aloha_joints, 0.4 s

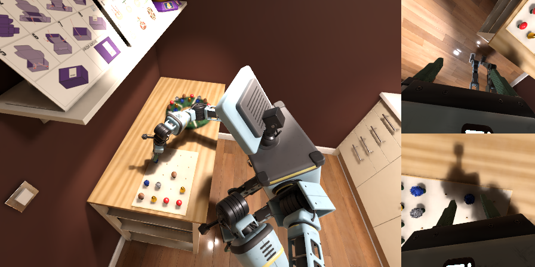R joints 97 40 -65 91 -120 88 -136, 629 -250 910, 34 0 -94, 1 -100 1, 56. L joints 143 63 -83 125 117 -106 67, 364 278 1104, 1 0 -100, 0 -100 0, 110. Torso joints 400. Base. Camera 499 458 1837, -14 -66 -73, -98 18 3
[2.496, 1.099, -1.457, 2.183, 2.042, -1.856, 1.166, 1.00, 1.698, 0.699, -1.129, 1.581, -2.088, 1.529, -2.381, 0.51, 0.400, 0.000, 0.000, 0.000]

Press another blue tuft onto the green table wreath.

[2.496, 1.100, -1.457, 2.183, 2.043, -1.856, 1.166, 1.00, 1.635, 0.697, -1.158, 1.562, -2.133, 1.451, -2.377, 0.51, 0.400, 0.000, 0.000, 0.000]
